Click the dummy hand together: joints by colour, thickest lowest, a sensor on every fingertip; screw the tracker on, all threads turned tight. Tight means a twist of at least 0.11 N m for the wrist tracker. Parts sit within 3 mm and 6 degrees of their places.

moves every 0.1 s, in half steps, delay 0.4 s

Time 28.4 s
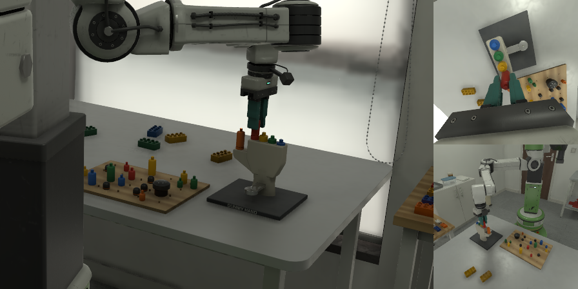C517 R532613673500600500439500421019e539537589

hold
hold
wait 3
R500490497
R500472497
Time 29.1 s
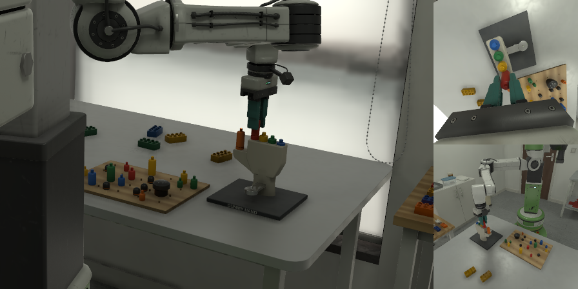C517 R532613674500600500439500421026e539537589

R491452502
R473440509500498500500e495462507
R446450515500496500500e491466518
R421476523500496500500e487486531
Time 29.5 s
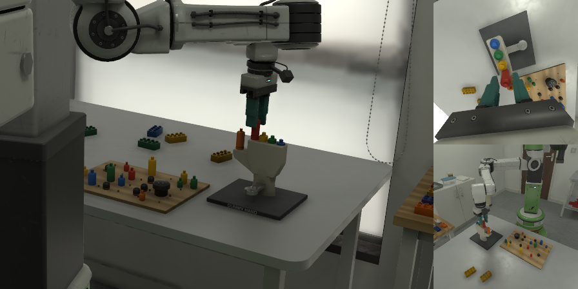C517 R532610673500600500439500421030e539536589

R406506527498496501500e481502546
R405530528498494501500e479514548
R409542527500494500500e478520549
R410548526500494500500
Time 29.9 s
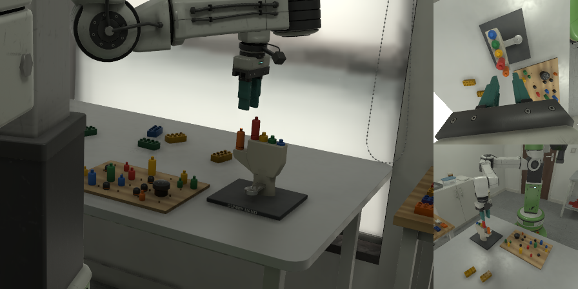C517 R521601677500600500441500420030e537530592

R412554525
R415556525501496502500
R416556524501494502500e466534550
R416556524500494500500e462534551
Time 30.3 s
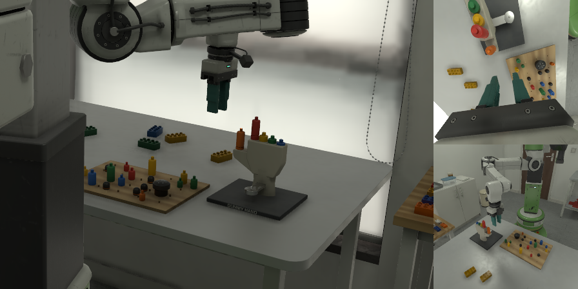C517 R502608682500600500444500417030e533534603

R418558522502494499500e459536551
R424566520e458544547
R437562520501496502500e460540540
R451560516500496500500
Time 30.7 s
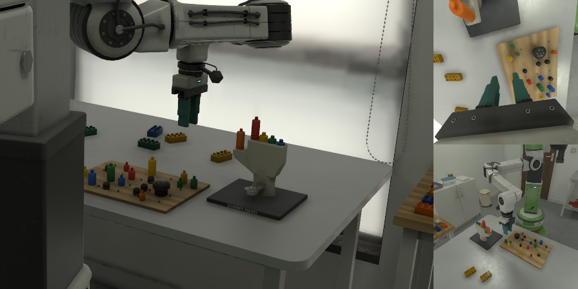C517 R484620688499600500447499415030e525542614

R466552509500496500500
R477540506
R488526502
R496512501
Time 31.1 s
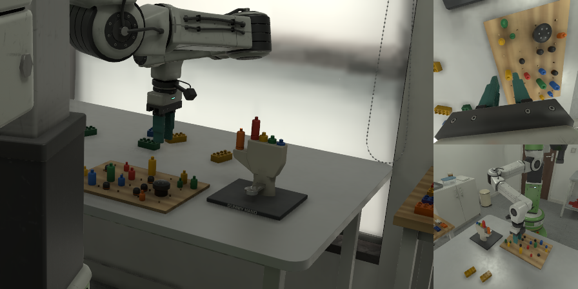C517 R471634691500600500450499414030e517550623

hold
hold
hold
R498514501
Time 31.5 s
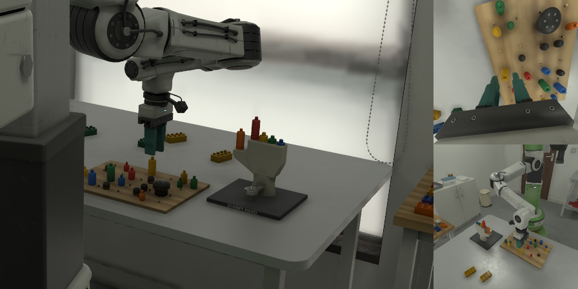C517 R467640692500600500451500413030e514555625

R497528505
R497536505
R500534503
R500528500
R499520498e496506501
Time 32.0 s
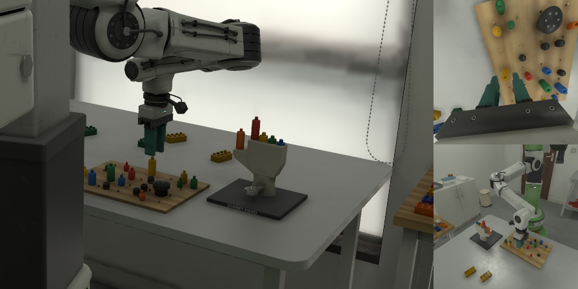C517 R467642693500600500450500413030e513557625

hold
R500502500
hold
R502500499502500499470
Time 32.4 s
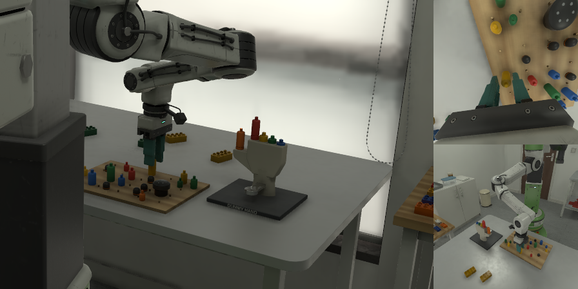C517 R467648693499600500450499413030e511560626

hold
R500498500
hold
hold
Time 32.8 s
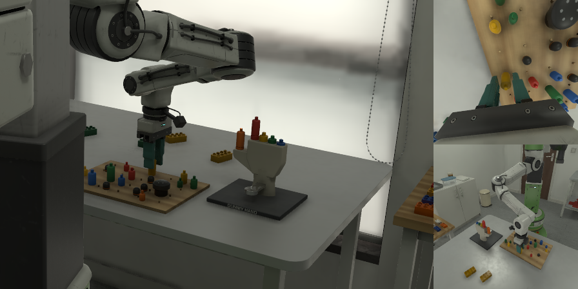C517 R467649693500600500450500413030e511560626

hold
hold
hold
R503478497
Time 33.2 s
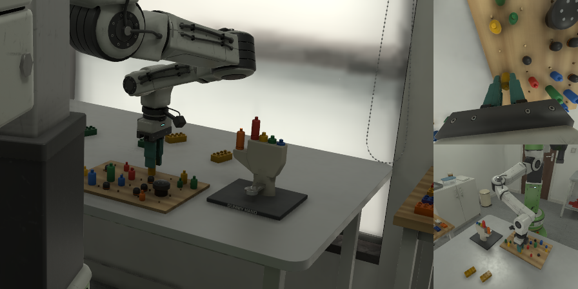C517 R467649693500600501450501413019e511560626

R510456497
R531436491500498500500
R550428483498496501500e541452472
R568422476498494501500e550444460
R577422474e549446455
R581424473500496500500e548446448
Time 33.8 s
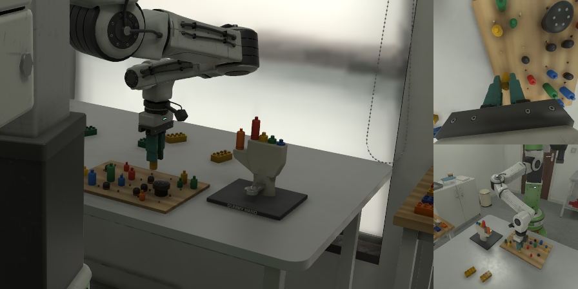C517 R470642692500600501451501413019e515556624

R580424474500494500500e543450448
R580422474e538450449
R580422474499496498500e533448448
R581424473500494500500e530454448
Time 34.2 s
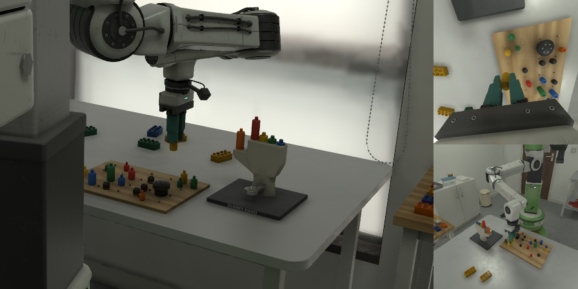C517 R485625687500600501454500411019e526544614

R581422473498494501500e525454449
R581424473498496501500e521452450
R581430473499496498500
R590442471500496500500
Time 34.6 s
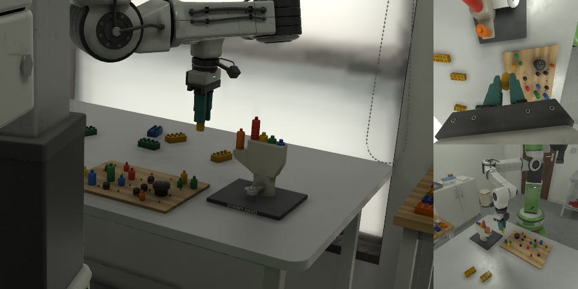C517 R502609682500600501458501409019e533534603

R594462470500496500500
R588492473500496500500e514498460
R572516475499496498500e510506471
R553526483
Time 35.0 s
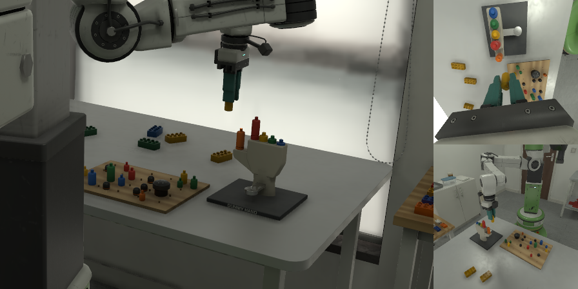C517 R520595676500600500461500408019e537526592

R534526488500498500500
R516514495
hold
R502500499
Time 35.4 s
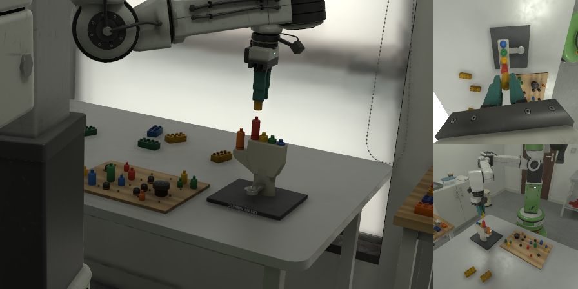C517 R535596671500600500463500407019e540527586

hold
hold
R498518501
R500536503499500498500
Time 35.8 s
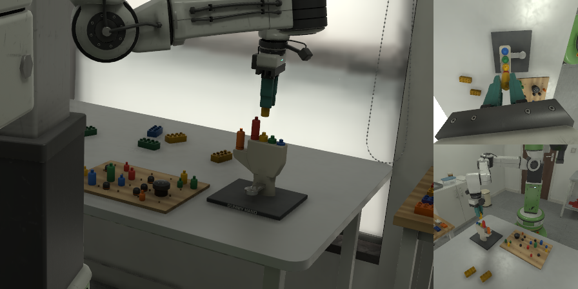C517 R537598670499600500463500407019e540529585

R500546500
R500542500502500499500e501520502
R500532500e501514502
R500518500500502500500e500508503
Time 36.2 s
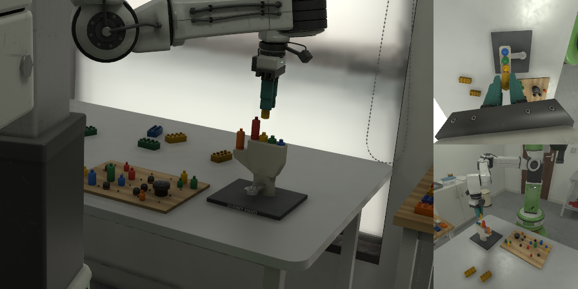C517 R538602670500600500463500407019e540531585

R499512498500516500500e500506503
R499512498500530500500e500506500
R499518498500536500500e500506500
R499528498500536500500
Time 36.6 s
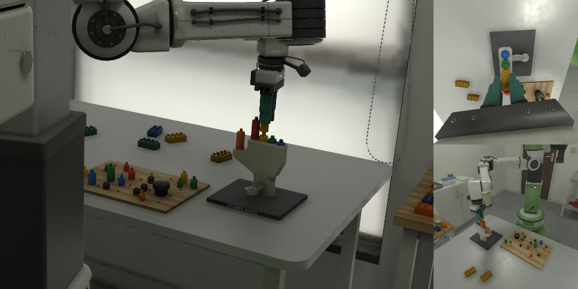C517 R538609670500600500463500407020e540534586

R499536498500524500500
R498544501
R498536501
R498534501
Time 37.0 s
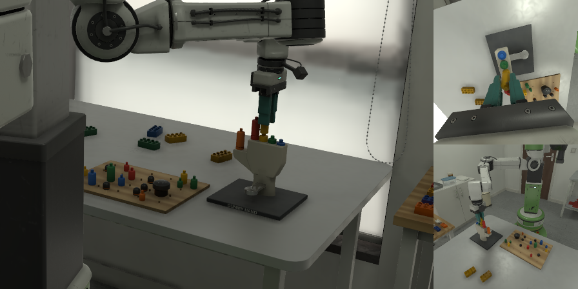C517 R538610670500600500443500418019e540534586

hold
hold
R500512500
R498498501
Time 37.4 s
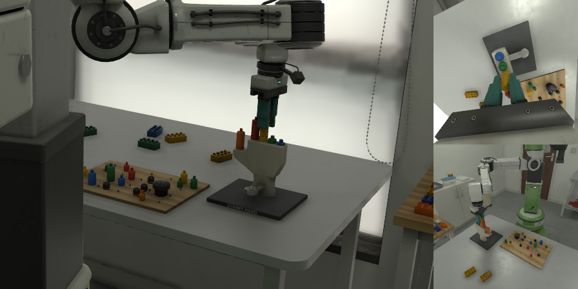C517 R538612670500600500439500420020e540536586

R498496501
R498494501
hold
hold
R500494500500500500511
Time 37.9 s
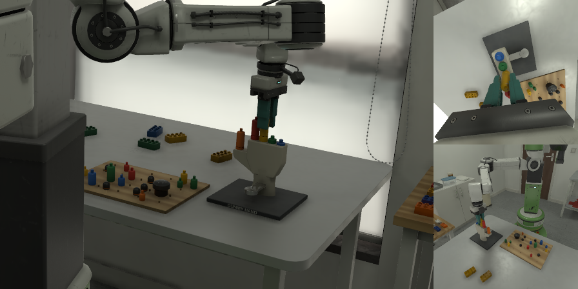C517 R538612670500600500439500420019e540536586

hold
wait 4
R499490498
R499470498
R493446501e499468496
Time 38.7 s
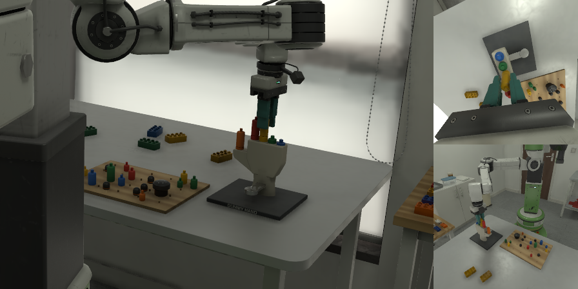C517 R537611670500600500439500420030e540536586

R483426501e497454497
R457430504500498500500e494452502
R423458506500496500500e492468512
R398494508500496500500e490488523
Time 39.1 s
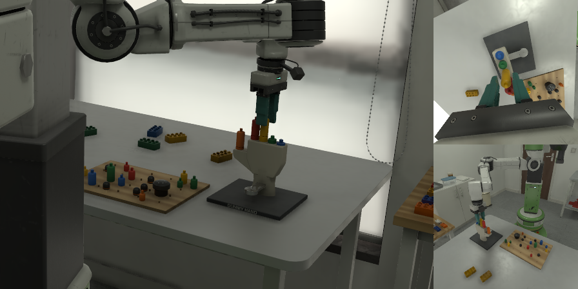C517 R537607670500600500439500420030e540532585

R394518508500496500500
R397538506498496501500
R398550508498496501500
R401552508500496500500e484524544
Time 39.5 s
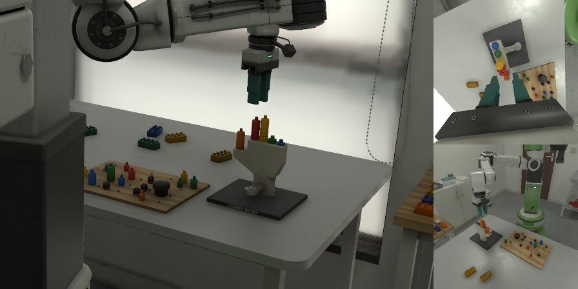C517 R526596671501600500441500419030e539525588

R403554507501496502500e481524546
R403554507501496502500
R403554507500496500500
R403554507500496500500
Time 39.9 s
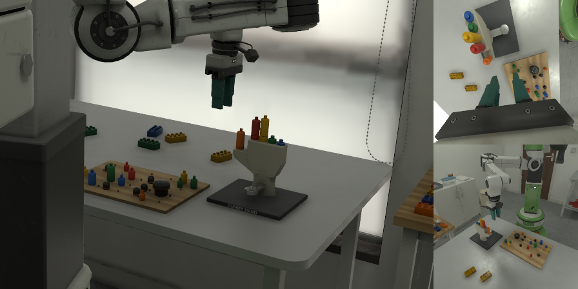C517 R504604673501600499443500418030e536530596

R405554507500496500500
R404554508500496500500e458538559
R404556508500496500500e456538556
R405556507501496502500e451542555
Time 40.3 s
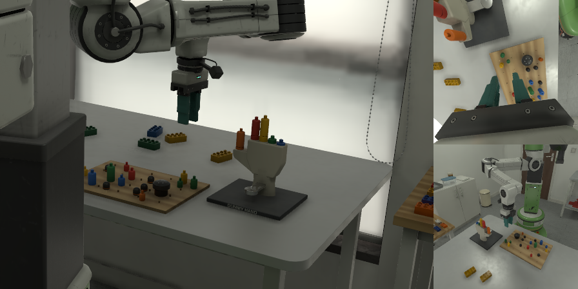C517 R484615674501600500445500416030e530538607

R407558506501496502500e447542553
R414554505500496500500
R424546505500496500500
R440538505
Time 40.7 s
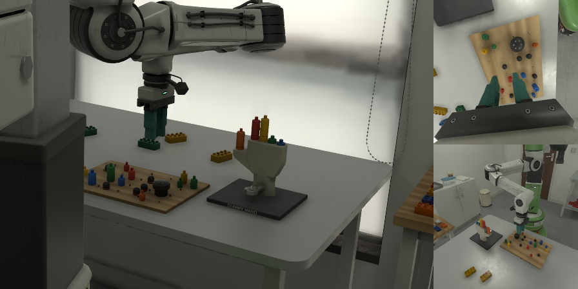C517 R463627676501600499448500415030e521546619

R454528504501498502500
R473516501
R490506500
hold
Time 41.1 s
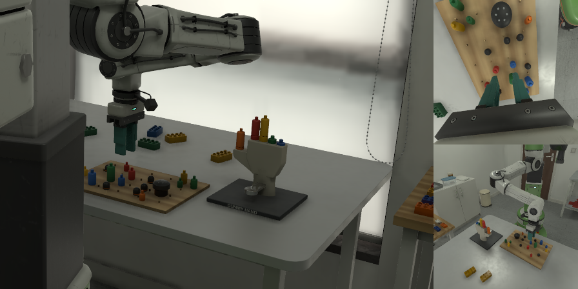C517 R446638677501600499450500413030e510554628

hold
hold
R500514500
R497530500
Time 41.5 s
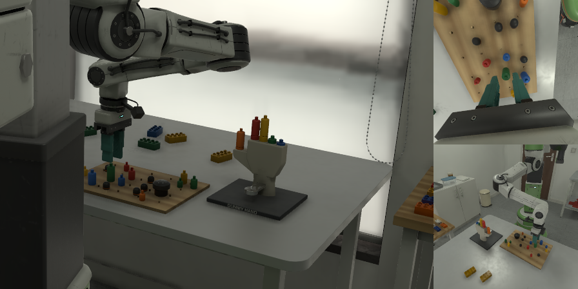C517 R441641678500600500451500413030e508557629

R497536500
R500532500
R502526499
R502518499e494506502
R500510500
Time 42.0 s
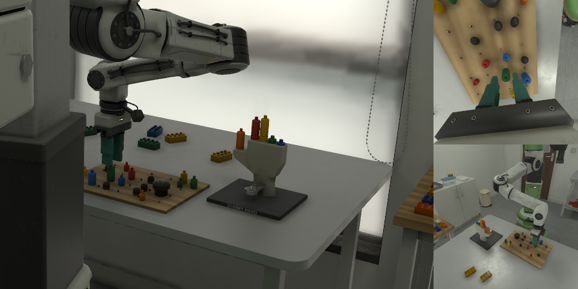C517 R441645678500600500451500413030e507560629

hold
hold
R500498500502500499470
hold
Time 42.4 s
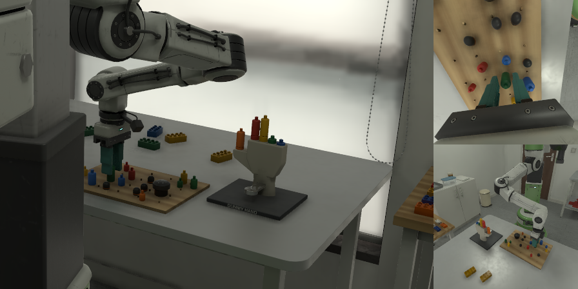C517 R441650677500600500451500413030e506562629

hold
hold
hold
hold
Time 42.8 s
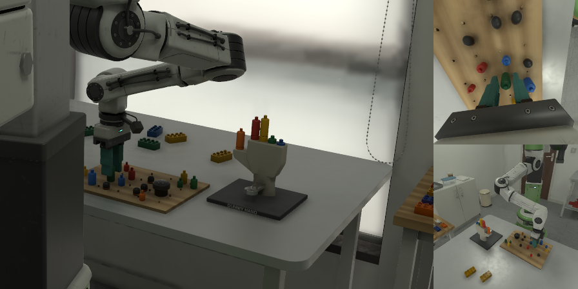C517 R441650678500600500451501413030e506562629

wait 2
R502478499
R509454498
R532434498500498500500
R555428495e545444476
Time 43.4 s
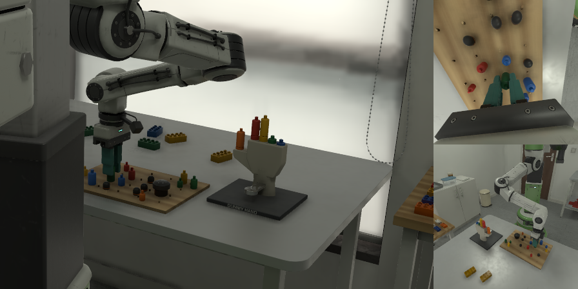C517 R441650678500600501451501413019e506562629

R576428493498496501500
R588434491
R595436490499496498500
R596438489499496498500e551446446
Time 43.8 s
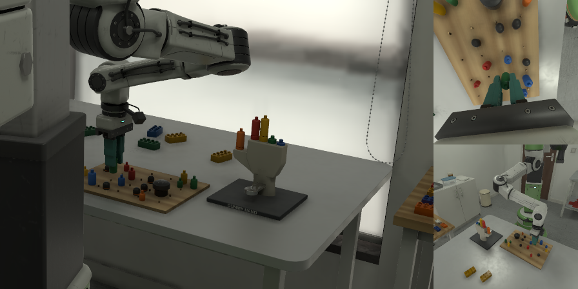C517 R446640677500600501452501413019e512554627

R598440491500496500500e549446443
R598440491500496500500
R598440491500496500500
R596440489499496498500
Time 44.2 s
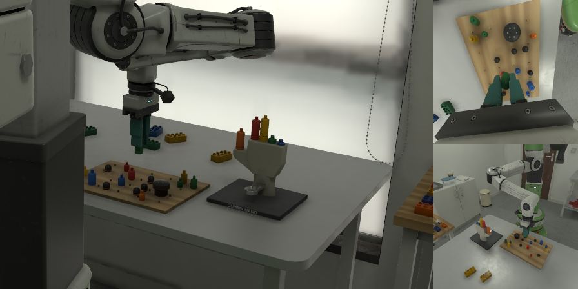C517 R464626675500600500454500411019e524543616

R598440491499496498500e527454445
R598440491500496500500e524458444
R598440491500496500500e522462444
R599442489e517468451
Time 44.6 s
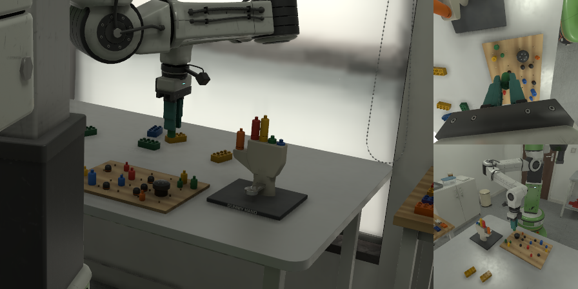C517 R484614673500600500457500410019e533534603

R598440491500496500500e514470453
R599444489500496500500e510472458
R602460490500496500500
R605478490499496498500
